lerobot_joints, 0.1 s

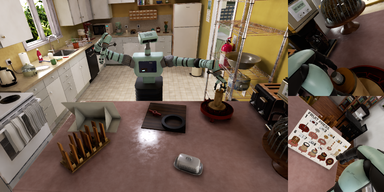R joints 131 100 -81 112 -125 122 -168, 366 -349 421, 0 0 -100, 96 -29 0, 81, tips 13 -10 103, 18 89 104, 3 90 105. L joints 69 79 -43 57 90 -85 76, 571 595 235, 20 -15 -97, -61 -80 0, 39, tips 13 -4 105, 13 -75 105, 5 -36 60. Torso joints 280. Base. Camera 1778 148 879, -86 -10 -50, -9 99 -5
{"right_j1.pos": 131.3, "right_j2.pos": 100.3, "right_j3.pos": -80.9, "right_j4.pos": 111.6, "right_j5.pos": -125.1, "right_j6.pos": 122.4, "right_j7.pos": -168.2, "right_grip.pos": 100, "right_thumb_x.pos": 12.6, "right_thumb_y.pos": -10.4, "right_thumb_z.pos": 103.3, "right_index_x.pos": 17.8, "right_index_y.pos": 89.0, "right_index_z.pos": 104.3, "right_middle_x.pos": 3.4, "right_middle_y.pos": 89.6, "right_middle_z.pos": 105.3, "left_j1.pos": 68.7, "left_j2.pos": 78.9, "left_j3.pos": -42.7, "left_j4.pos": 57.4, "left_j5.pos": 89.9, "left_j6.pos": -84.7, "left_j7.pos": 76.0, "left_grip.pos": 48, "left_thumb_x.pos": 13.1, "left_thumb_y.pos": -4.2, "left_thumb_z.pos": 104.6, "left_index_x.pos": 12.6, "left_index_y.pos": -74.7, "left_index_z.pos": 105.2, "left_middle_x.pos": 5.2, "left_middle_y.pos": -36.2, "left_middle_z.pos": 60.0, "t1.pos": 280.4, "forward.pos": 0.0, "left.pos": 0.0, "turn_left.pos": 0.0}

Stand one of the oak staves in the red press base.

{"right_j1.pos": 131.3, "right_j2.pos": 100.3, "right_j3.pos": -80.9, "right_j4.pos": 111.6, "right_j5.pos": -125.1, "right_j6.pos": 122.4, "right_j7.pos": -168.2, "right_grip.pos": 100, "right_thumb_x.pos": 12.6, "right_thumb_y.pos": -10.3, "right_thumb_z.pos": 103.3, "right_index_x.pos": 19.3, "right_index_y.pos": 89.0, "right_index_z.pos": 104.3, "right_middle_x.pos": 4.9, "right_middle_y.pos": 89.6, "right_middle_z.pos": 105.3, "left_j1.pos": 68.7, "left_j2.pos": 78.9, "left_j3.pos": -42.7, "left_j4.pos": 57.4, "left_j5.pos": 89.9, "left_j6.pos": -84.7, "left_j7.pos": 76.0, "left_grip.pos": 48, "left_thumb_x.pos": 13.1, "left_thumb_y.pos": -4.2, "left_thumb_z.pos": 104.6, "left_index_x.pos": 12.7, "left_index_y.pos": -75.1, "left_index_z.pos": 105.2, "left_middle_x.pos": 5.2, "left_middle_y.pos": -36.6, "left_middle_z.pos": 61.9, "t1.pos": 280.4, "forward.pos": 0.1, "left.pos": 0.1, "turn_left.pos": 0.0}
